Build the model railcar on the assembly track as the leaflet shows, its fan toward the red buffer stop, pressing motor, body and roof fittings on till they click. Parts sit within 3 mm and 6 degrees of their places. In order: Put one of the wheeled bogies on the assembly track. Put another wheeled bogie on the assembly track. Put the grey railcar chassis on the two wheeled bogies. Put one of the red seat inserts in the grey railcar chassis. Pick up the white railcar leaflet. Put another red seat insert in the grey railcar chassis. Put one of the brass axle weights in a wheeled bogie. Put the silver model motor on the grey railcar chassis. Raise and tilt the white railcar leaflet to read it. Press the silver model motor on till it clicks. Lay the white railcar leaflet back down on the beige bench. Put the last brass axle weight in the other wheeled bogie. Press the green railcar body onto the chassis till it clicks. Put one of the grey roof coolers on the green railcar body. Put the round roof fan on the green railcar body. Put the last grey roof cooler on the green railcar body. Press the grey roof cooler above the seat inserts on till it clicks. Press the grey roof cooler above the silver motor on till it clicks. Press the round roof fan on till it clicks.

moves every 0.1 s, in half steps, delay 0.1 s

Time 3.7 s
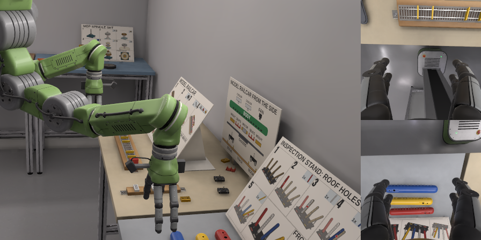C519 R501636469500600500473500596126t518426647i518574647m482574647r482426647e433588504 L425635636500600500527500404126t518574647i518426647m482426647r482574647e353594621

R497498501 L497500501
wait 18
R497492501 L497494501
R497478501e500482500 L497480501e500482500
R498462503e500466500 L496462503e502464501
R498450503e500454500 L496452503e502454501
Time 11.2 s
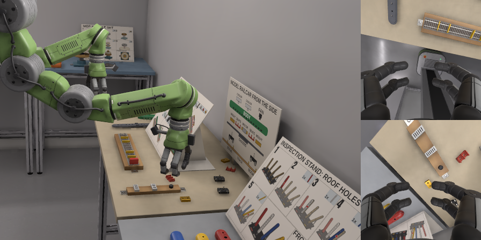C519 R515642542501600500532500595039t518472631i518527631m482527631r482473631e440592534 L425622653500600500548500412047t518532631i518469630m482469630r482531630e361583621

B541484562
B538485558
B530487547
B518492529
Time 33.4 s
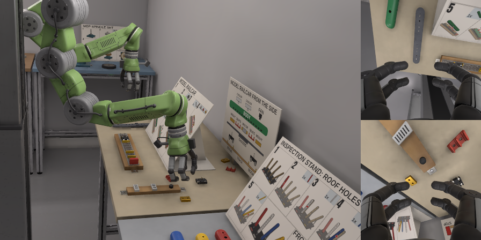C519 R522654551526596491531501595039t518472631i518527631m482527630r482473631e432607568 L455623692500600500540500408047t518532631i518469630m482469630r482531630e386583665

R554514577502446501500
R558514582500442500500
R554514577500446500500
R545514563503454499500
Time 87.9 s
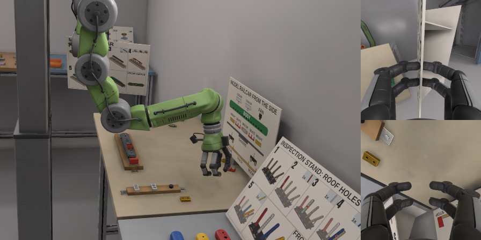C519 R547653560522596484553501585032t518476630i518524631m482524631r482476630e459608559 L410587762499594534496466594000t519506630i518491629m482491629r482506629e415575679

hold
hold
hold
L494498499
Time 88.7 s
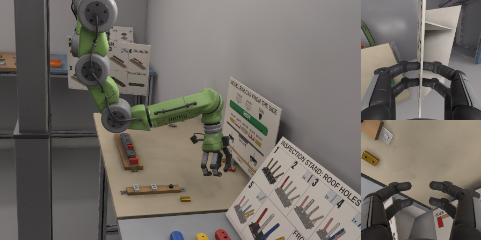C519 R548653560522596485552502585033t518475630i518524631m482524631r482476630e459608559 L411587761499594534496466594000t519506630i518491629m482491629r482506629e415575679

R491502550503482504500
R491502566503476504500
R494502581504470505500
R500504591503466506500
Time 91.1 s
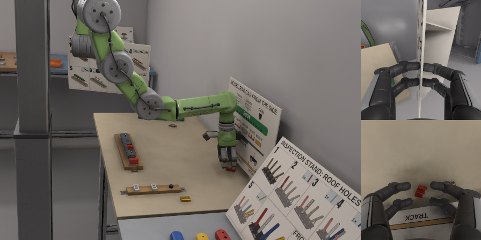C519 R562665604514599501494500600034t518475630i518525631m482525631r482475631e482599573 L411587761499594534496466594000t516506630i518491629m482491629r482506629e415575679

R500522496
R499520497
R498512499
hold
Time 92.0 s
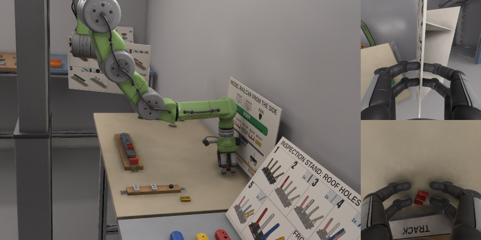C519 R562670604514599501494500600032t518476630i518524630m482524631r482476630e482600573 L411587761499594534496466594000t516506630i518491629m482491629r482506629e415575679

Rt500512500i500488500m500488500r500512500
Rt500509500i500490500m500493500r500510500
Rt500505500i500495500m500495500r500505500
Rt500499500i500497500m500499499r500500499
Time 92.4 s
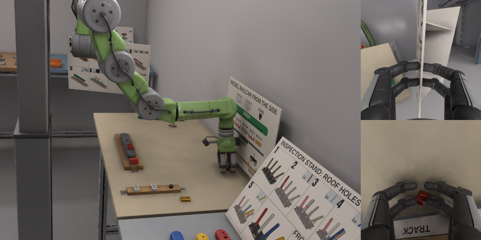C519 R562670603514599501494500600008t518488630i518512630m482516632r482485632e482600573 L411587761499594534496466594000t516506630i518491629m482491629r482506629e415575679

Rt500501500
Rt500499499i500497498m500495497r500505497
Rt500502498i500493496m500490495r500511495
Rt500504497i500490494m500486493r500515493
hold
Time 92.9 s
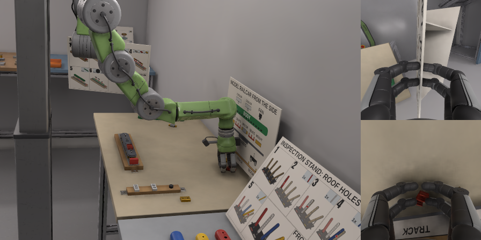C519 R562670603514599501494500600000t518490628i518505626m482516631r482484631e482600573 L412587761499594534496466594000t516506630i518491629m482491629r482506629e415575679

Ri500495498 Lt503481481
Ri500497499
hold
Lt498481483i499526483
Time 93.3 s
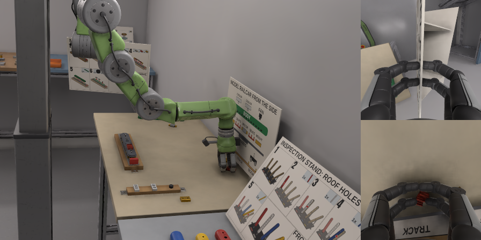C519 R562670603514599501494500600000t518491628i518504626m482516631r482484631e482600573 L411587761499594534496466594000t521506629i518491630m482491629r482506629e415575679

R495494497t500499500i500501501m500489495r500511495
R489488496t500496502i500506503m500495498r500505498
R479486493 Li500527480r500473464
R469492490500498500500t500499500i500502500m500492496r500508496 Lt501482482m500526483r500473465
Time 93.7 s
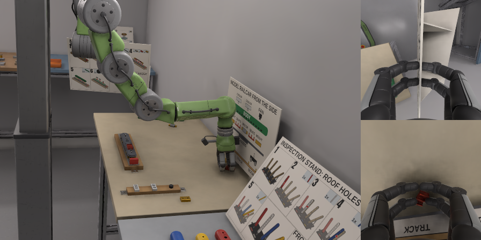C519 R560668603514599501494500600004t518488629i518508628m482516631r482485631e480601572 L412587761499594534496466594000t518504629i518490631m482490630r482505628e415575679

R461496488t500504498i500495497m500487494r500513494
R458498486t500506497i500492496m500485492r500515492
R456500485t500504498
R459500487i500497498m500486492r500514492
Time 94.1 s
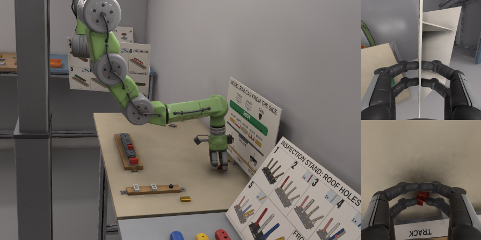C519 R551668601514599501493500600000t518491628i518504626m482516631r482485631e471605569 L411587761499594534496466594000t520505629i518490631m482490630r482505628e415575679

R466502488t500497501i500503502m500492496r500508496 Lt498483484i500528479m500526482r500473467
R471506491t500496502i500506503m500495498r500505498
R481510492i500505503
R491510495t500501500i500498499m500490495r500510495
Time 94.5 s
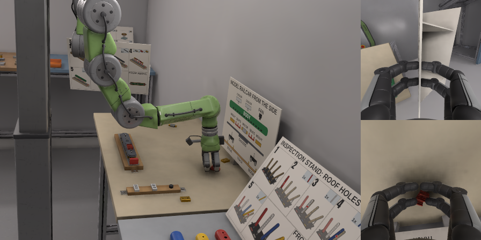C519 R546669599514599501493500600005t518488629i518508629m482516632r482485631e466607567 L411587761499594534496466594000t519504629i518490631m482490631r482505628e415575679

Rt500505497i500492495m500485492r500515492
Rt500505497 Li500528477m500526481
Ri500496498m500485492
Rt500500501i500501500m500489494r500511494
Rt500496502i500506503m500495497r500505497
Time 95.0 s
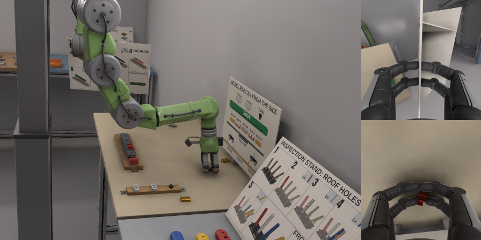C519 R545670599514599501493500600000t518491627i518504626m482516631r482485631e466607567 L412587761499594534496466594000t519504629i518490631m482490630r482505628e415575679

Rr500505498
Rt500499500i500501501m500492496r500508496
Rt500504498i500495497m500487493r500512493
Ri500494497r500513493 Li500528476r500473468
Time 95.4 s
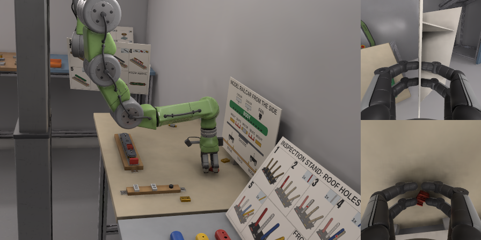C519 R545670599514599501493500600004t518488629i518508628m482516631r482485631e466607567 L411587761499594534496466594000t519504629i518490631m482490630r482505628e415575679

Rt500498500i500502500m500493496r500506496
Rt500489503i500514504m500503499r500496499
Rt500485504i500520505m500508500r500491500
Ri500516503m500510500r500490500
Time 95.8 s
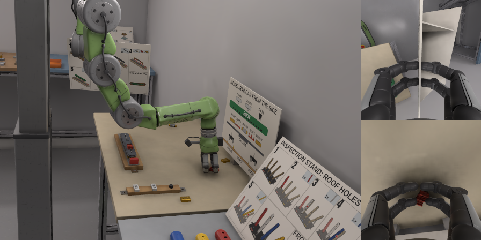C519 R545670599514599501493500600013t518484629i518512629m482517630r482483630e466607567 L412587761499594534496466594000t519504629i518490631m482490630r482505628e415575679

Rt500492502m500507500
Rt500494502i500506500m500503500r500497500 Lt499484485m500527480r500473469
hold
Rt500497500
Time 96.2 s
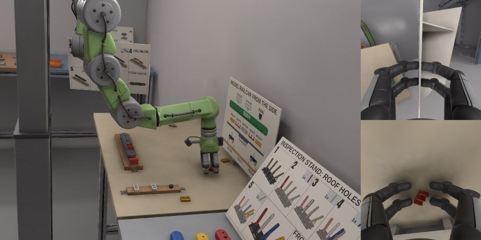C519 R545669599514599501493500600034t518475631i518525630m482525631r482475630e466607567 L411587761499594534496466594000t518505629i518491631m482490631r482505628e415575679

Ri500501500
R499498497500502500500
R499484497499508497500t500499501i500500501 Lt502483485i500528476r500474470
R504470497501518494500t500501501i500499501
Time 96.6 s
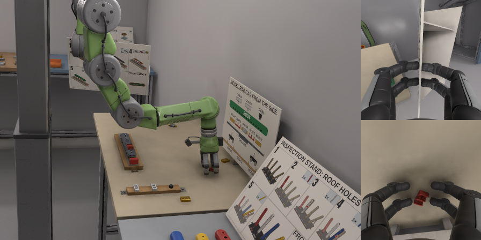C519 R545669599514599500495500600038t518473630i518526630m482525631r482475630e466607567 L412587761499594534496466594000t517505629i518491631m482490631r482505628e415575679

R516464495500534491500t500502500
R528466495500546488500i500499500
R533472493498548487500
R532484492497542489500t500501500
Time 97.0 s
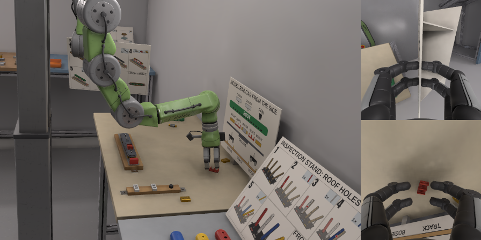C519 R549662598520598496521500598035t518474631i518525631m482525631r482475631e467606569 L411587761499594534496466594000t520505629i518491631m482491630r482505628e415575679

R523500495498530492500 Lt498484486i500528475m500527479r500473471
R514508496498518495500
R505506496
hold
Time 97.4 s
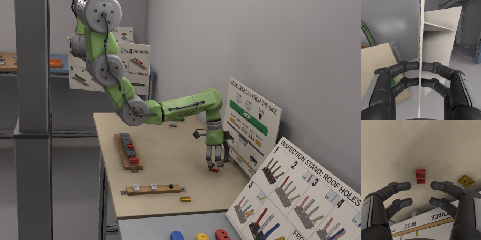C519 R554662597524597490539500592035t518475631i518525631m482525631r482475631e470605570 L412587761499594534496466594000t517505629i518491631m482490631r482505628e415575679

hold
hold
hold
R498508499t500501500i500499500m500499500r500501500
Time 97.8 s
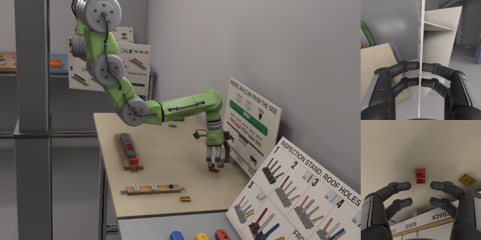C519 R554662597524597490539500592035t518475631i518525631m482525631r482475631e470605570 L411587761499594534496466594000t517505629i518491631m482490631r482505628e415575679

R498518499500498500500t500502499i500497499m500497499r500503499 Lt502483486i500528474m500527478r500474472
R496524498t500504498i500493497m500493497r500507497
R498522499503498499500t500501500i500499500m500499500r500501500
R498518499t500499501i500502501m500502501r500498501
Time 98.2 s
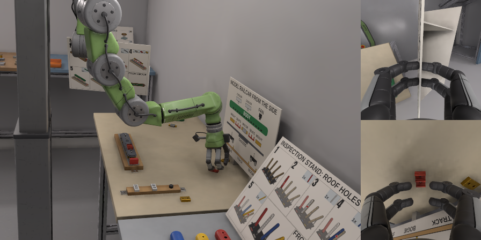C519 R554666598524597490538500592027t518478630i518521629m482521629r482479629e469605570 L412587761499594534496466594000t519505629i518491631m482491630r482505628e415575679

R499514497t500498501
R499508497
hold
hold
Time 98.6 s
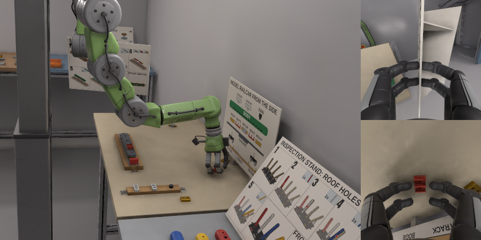C519 R554669598524597491538499593031t518476630i518523630m482524630r482476630e469606570 L411587761499594534496466594000t519505629i518491631m482491630r482505628e415575679

Rt500506500i500495500m500495500r500505500 Lt499484486i500529473r500474473
Rm500490500r500510500
Rm500495500r500505500
Ri500496500m500495500r500505500
Rt500501501i500496501m500497500r500503500
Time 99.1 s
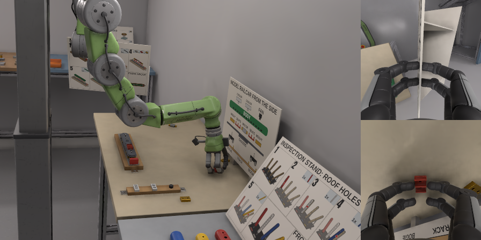C519 R554669598524597491538499593021t518482630i518519630m482517630r482483630e469606570 L412587761499594534496466594000t518505629i518491631m482491630r482505628e415575679

Rt500502501i500496501
Rt500499500i500498499m500498499r500502499
Rt500503497i500494496m500494496r500506496 Lt501484487m500527477r500474475
Rt500506496i500489494m500490494r500510494
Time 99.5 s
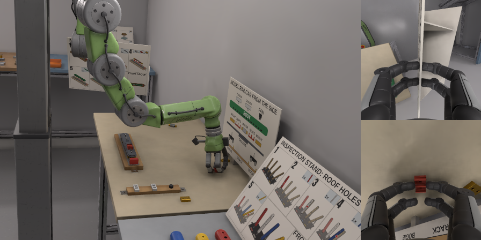C519 R554669598524597491538499593018t518482630i518517630m482514630r482486630e469606570 L411587761499594534496466594000t518505629i518491631m482491630r482505628e415575679

Rm500491495
R496490498498496499500t500506499i500492498m500496500r500504500
R493476501498492499500t500503500i500495500m500502503r500498503
R480466512500482500500i500495499
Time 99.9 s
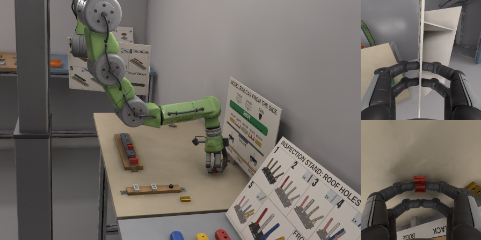C519 R554668598524597490536500593016t518483630i518516630m482507627r482493627e469606570 L412587761499594534496466594000t518505629i518491631m482491630r482505628e415575679

R457464529502468501500t500502499i500496498m500502501r500498501 Li500529472m500527476
R438464543500454500500m500502501r500498501
R426466553500444500500t500502499i500497498r500498501
R421470557500438500500m500502501
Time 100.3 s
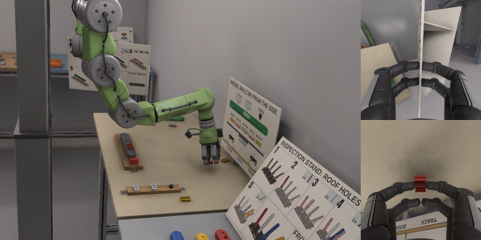C519 R544661605526596497511500599017t518483631i518516631m482509629r482491629e460608568 L412587761499594534496466594000t518505629i518491631m482491630r482505628e415575679

R417472560500436500500
R415474559500436500500t500502499i500497499r500499500
R416476554501438503500
R413478551501436503500
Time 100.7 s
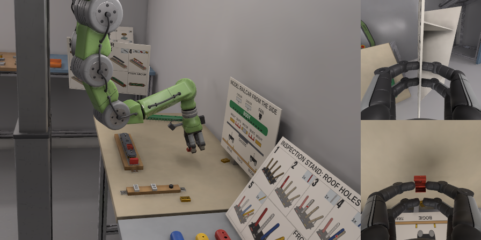C519 R527655618526596508466501594018t518483631i518516630m482511629r482489629e451608565 L411587761499594534496466594000t518505629i518491631m482491630r482505628e415575679

R408480548502436501500t500503498i500495498m500498499r500501499 Li500529471r500474476
R404484543502436501500t500504498i500494497r500503499
R403486540501436503500m500497498r500503499
R401490535499438502500t500504498i500493497
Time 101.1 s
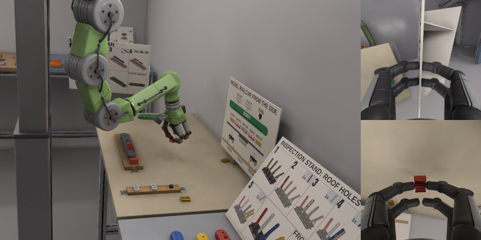C519 R508651628519596519428501569017t518483630i518516630m482509629r482491628e445608560 L411587761499594534496466594000t518505629i518491631m482491630r482505628e415575679

R400492529500438500500i500494497
R398496524502436501500t500503499
R397498521501436503500i500495498m500501501r500499500
R396500519501436503500t500502499i500496498m500502501r500498501 Lt500484488i500529470m500528475r500474477
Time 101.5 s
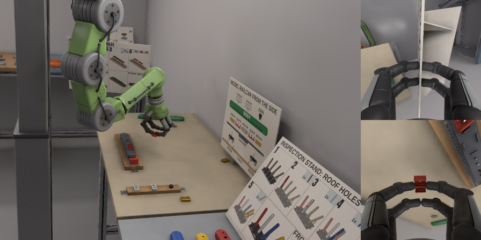C519 R487649635509597525405501530017t518483630i518516630m482508627r482492628e442608556 L411587761499594534496466594000t518505629i518491631m482491630r482505628e415575679

R397502517501438503500i500497499r500497501
R405504516501442503500t500501499i500498499m500503501
R417506514501450503500r500498501
R438514509501464503500t500503499i500497499m500500501r500500501
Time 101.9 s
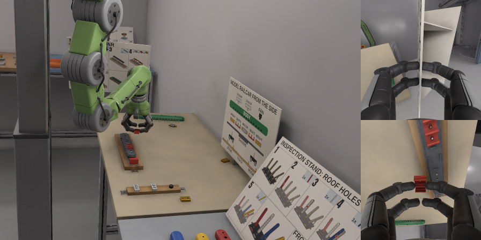C519 R466650639498597525401501488018t518482630i518516630m482510629r482489629e441608553 L411587761499594534496466594000t518505630i518491631m482491630r482506628e415575679

R465522506502478501500t500505498i500494497m500497499r500503499
R486520501500490500500i500493497m500496498r500504498
Rt500502499i500496499m500499500r500500499
Ri500497499m500502501r500498501 Li500529469m500528474r500474478
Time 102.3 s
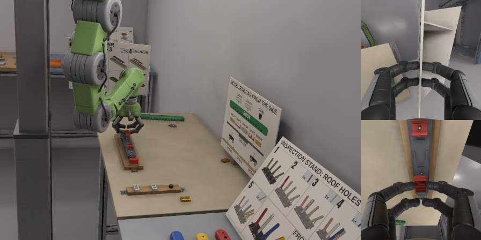C519 R459654641494597525403501474017t518483630i518516630m482508628r482492628e441608553 L411587761499594534496466594000t518505630i518491631m482491630r482506628e415575679

R499500497502500501500
hold
hold
hold
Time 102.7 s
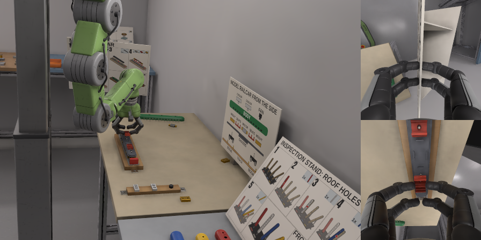C519 R459654641493597525403500474017t518483630i518516631m482510629r482490629e441608552 L411587761499594534496466594000t518505630i518491631m482491630r482506628e415575679

R500506496502500501500
R499512493504500502500
R498514492504498502500 Lt500485488r500475479
R498512495504498502500
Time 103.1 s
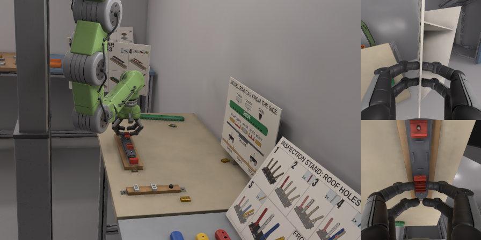C519 R459656640492596527404500473017t518483630i518516631m482510629r482490629e440608551 L411587761499594534496466594000t518505629i518491631m482491630r482506628e415575679

R499510497502500501500
R499510497
R499510497
R499508497
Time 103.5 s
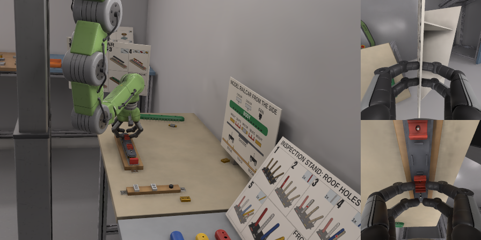C519 R459658640492596527404499473017t518483630i518516631m482510629r482490629e440608550 L411587761499594534496466594000t518505629i518491631m482491630r482506628e415575679

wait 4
Lt500485489i500529468m500528473r500475480
hold
hold
Rt500501500i500498499
Rt500500499i500499500
Rt500499500i500501500m500501500r500499500
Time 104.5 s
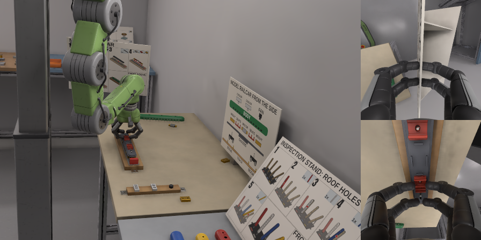C519 R459659640492596527404499473018t518483630i518516631m482510629r482490629e440608550 L411587761499594534496466594000t518505630i518491631m482491630r482506628e415575679

Rt500498500i500502500m500502500r500498500
Rt500498500i500503500m500503500r500497500
Rt500497500i500503500m500504500r500496500 Li500529467m500528472r500475481
Rt500491502i500509500m500511501r500489501
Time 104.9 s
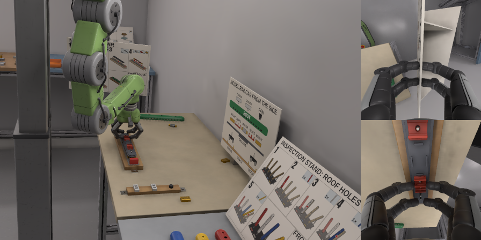C519 R459659640492596527404499473023t518480630i518519630m482513629r482487629e440608550 L411587761499594534496466594000t518505630i518491631m482491630r482506628e415575679

Rt500491502i500509500m500510501r500490501
Rt500496500i500504500m500508501r500492501
Rt500502499
Ri500498500
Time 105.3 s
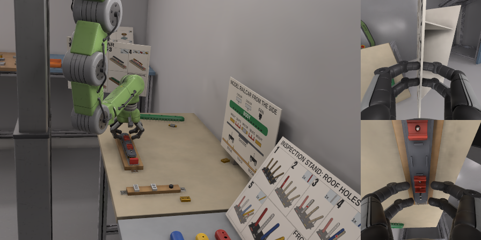C519 R459659640492596527404499473036t518474631i518526630m482523630r482477630e440608550 L411587761499594534496466594000t518505630i518491630m482491630r482506629e415575679

hold
R501490498t500501500
R504474497500502500500
R522464494500510500500
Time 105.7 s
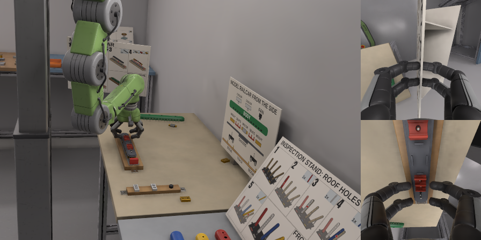C519 R459656640492596527403499474033t518476631i518524630m482524630r482476630e440608550 L411587761499594534496466594000t518505630i518491630m482491630r482506629e415575679

R552466488498522499500
R580476482496534500500
R597490480496540500500
R606502481496544500500
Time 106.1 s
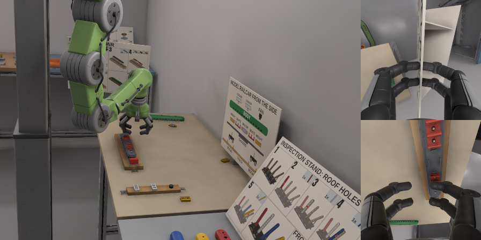C519 R474651637498596527400499495032t518476631i518524630m482524630r482476630e441608554 L411587761499594534496466594000t518505630i518491630m482491630r482506629e415575679

R609510480494546499500
R607512479494546499500
R608510477494546499500
R610510478494546499500
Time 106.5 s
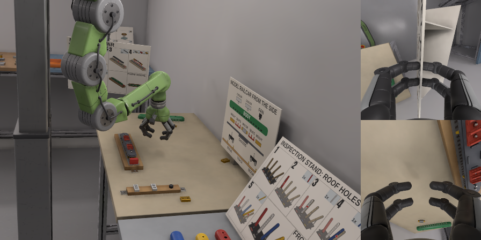C519 R497654633505597522404498527032t518476631i518524630m482524630r482476630e446608561 L411587761499594534496466594000t518505630i518491630m482491630r482506629e415575679

R609512480496546500500
R609512480496548500500
R607512479496546500500
R610510478496546500500
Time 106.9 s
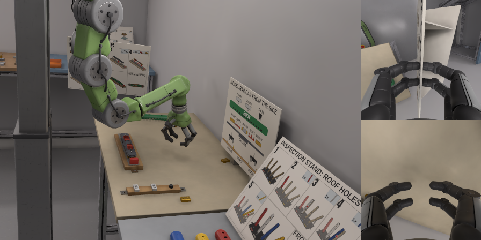C519 R520656629510598517418499557032t518476631i518524630m482524630r482476630e456607569 L412587761499594534496466594000t518505630i518491630m482491630r482506629e415575679

R610512478495546502500
R609510480495546502500
R607512479496546503500
R602512480497544501500
